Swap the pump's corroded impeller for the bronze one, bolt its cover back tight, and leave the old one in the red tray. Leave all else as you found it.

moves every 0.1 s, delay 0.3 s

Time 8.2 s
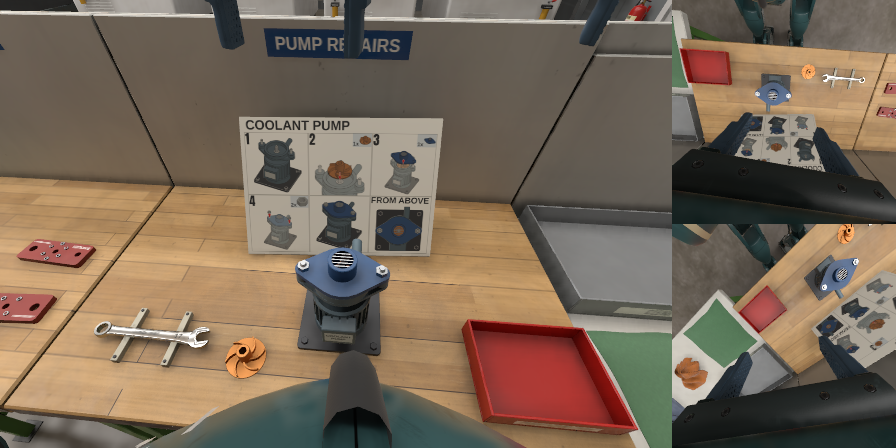C544 R559514309501600501420500560093e607482256 L492516315500600501404500528083e428470276 E503545

R499534502500551500500e509513506 L497553509500520500500
R499534502500551500493e508513506 L497553509500520500487
R499533501500552500500e508513506 L497553509500520500500
R499532501500552500493e506510505 L497552509500520499488
R499533502500552500500e505511506 L496553509500521499500e495531525
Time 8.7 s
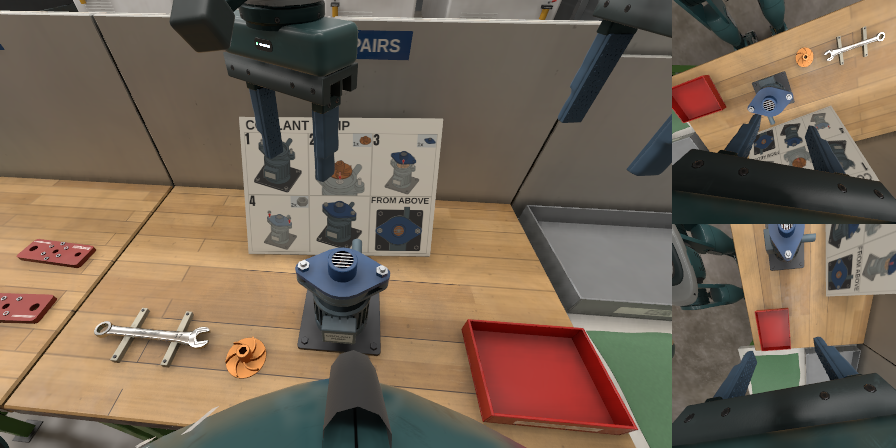C544 R558532310501600500502500600075e612488259 L491545319500600501422499562058e422480287 E503545

R499533502500552500494e504510506 L496551508500520500493e493539527
R499533502500552500500e505511507 L498541507500516500500e495533521
R499533501500552499493e503510507 L498529505500511500500e499519513
R499533501500552499500e503512509 L499515503500506500500
R499533501501552500493e503512508 L500505501
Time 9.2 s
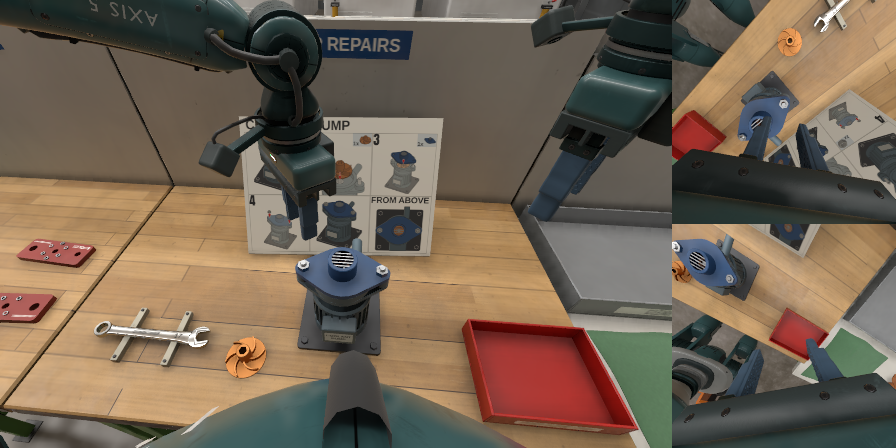C544 R558550311500600500583500555060e615494262 L489573324500600500450500587036e420495299 E503545

R499533501501552500500e504514509
R500533501500551500494e502515511
R500533502500551500500e502518512
R499532502500550499496e501515511
R499526501500542499500e500511509
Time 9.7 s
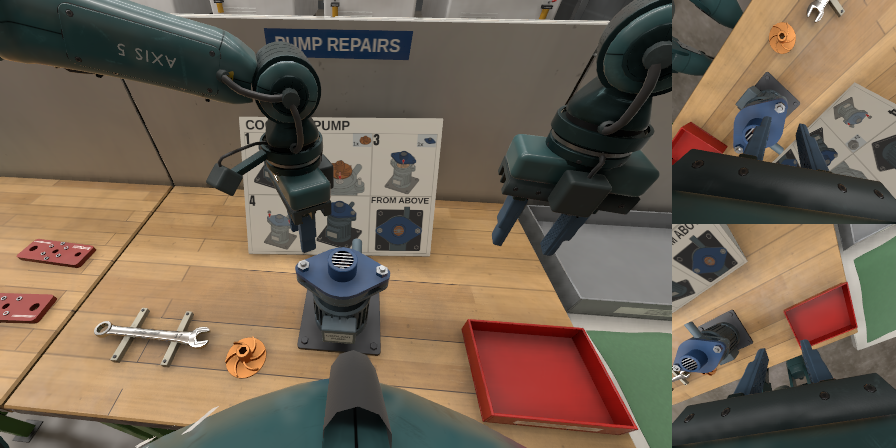C544 R557568311500600500593500463041e617501267 L489579325500600500457500590036e419500303 E503545

R499518501500530500500e502513507
R500509501500516500500
hold
hold
hold
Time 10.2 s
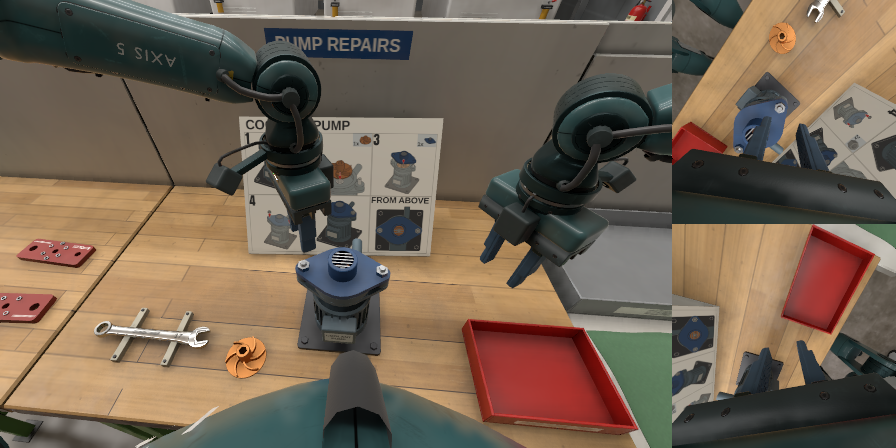C544 R557582312500600500544500410036e618509272 L489579325500600500457500590036e420500303 E503545

hold
L500503499500490500500
L500507498500479500496
L499511497500466500500
L500514496500457500496e507493498
L499516496500453501500e510491498
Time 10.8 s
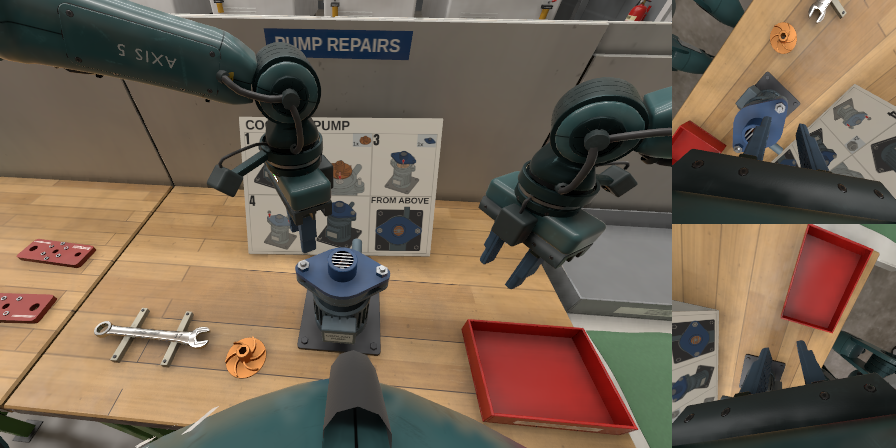C544 R557582312500600500543500410035e618509273 L489579325500600500455500590036e420500303 E503545

L499515496500454501500e510493499
L500516497500463500500e508496500
L500516498500475500500
L500513499500488500500
L500509499500496500472
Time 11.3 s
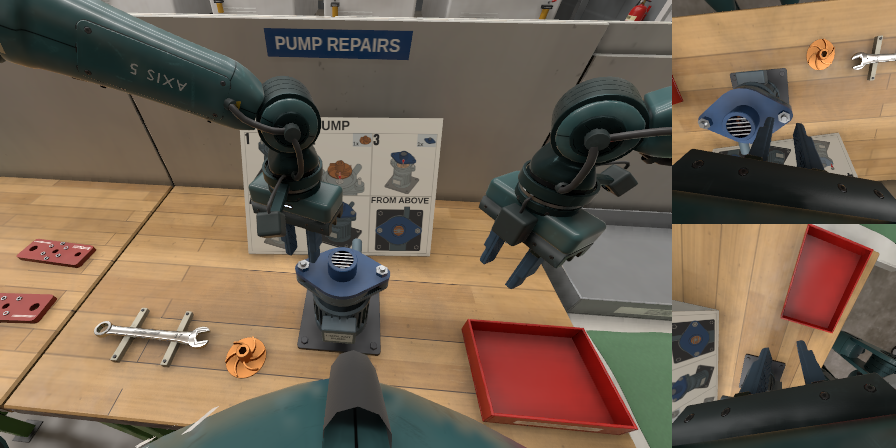C544 R557582312500600500543500410035e618509273 L488586323500600500405500531028e423497302 E503545

hold
L500501500
hold
L501500501500499500500
L501500501500489500500
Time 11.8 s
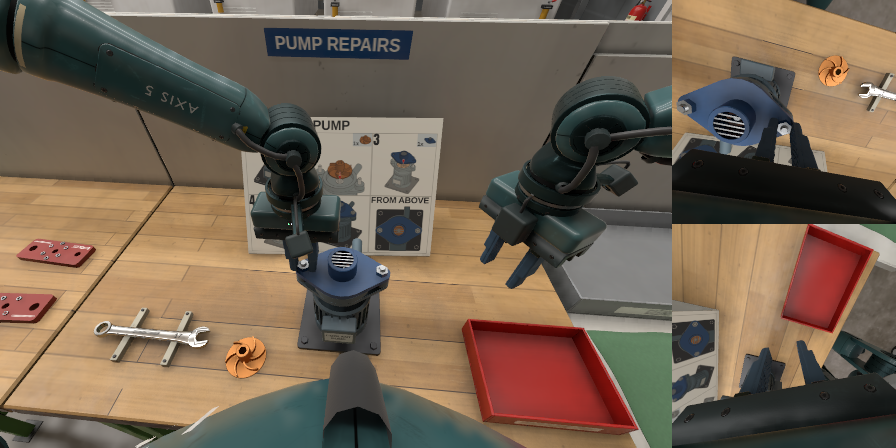C544 R557582312500600500543500410035e618509273 L488592323500600500400500508017e426498303 E503545

L500500501500477500500
R500501500 L500500501500462500500e500498499
L501500500500450500500e501499500
L501500500500445501500e500500500
L501500500500445501500e499502501
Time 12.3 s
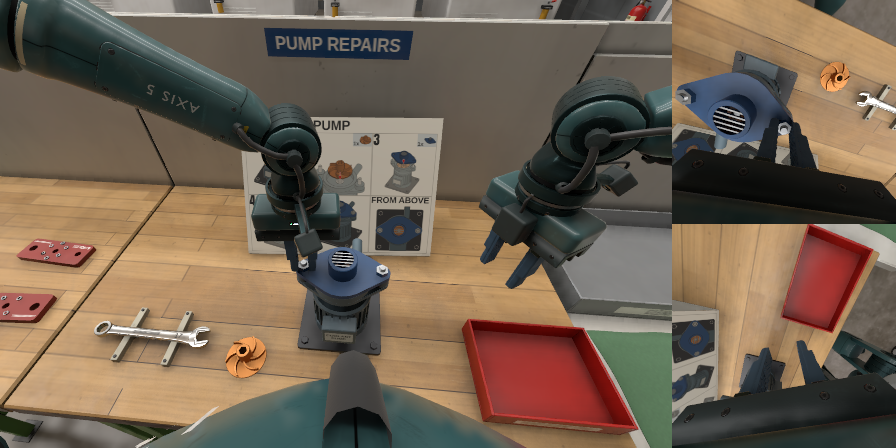C544 R557582312500600500543500410035e618509273 L488592323500600500400500492016e427497303 E503545

L501500501500444501500e500500500
L501500501500444500500e500499500
L501500501500444500500e501498499
L501500501500444501500e501499500
L501500501500445501500e501499500
